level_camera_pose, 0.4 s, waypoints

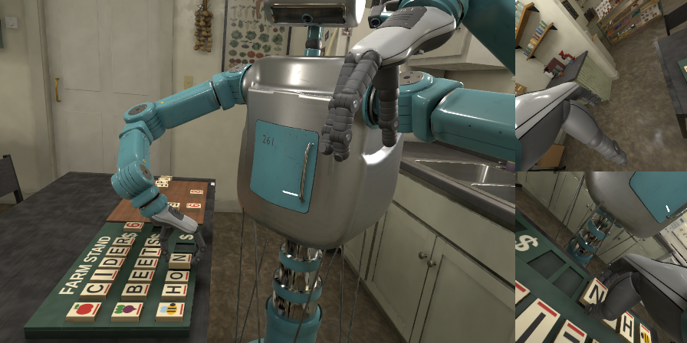R -149 428 712, 1 100 0, 99 -1 10, 46, tips 15 15 124, 21 76 125, 4 76 125. L 118 51 344, 0 100 0, 73 0 68, 96, tips 15 12 123, 21 -106 124, 4 -106 125. Base. Camera 1234, 2 27 96, 100 -9 0
R463607428501600500599499510046t500500500i500500500m500500500 L530513336500600500573500568096t500500500i500500500m500500500 B500500500

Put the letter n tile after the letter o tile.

R463608428500600500599500511031t500510499i500494499m500497499
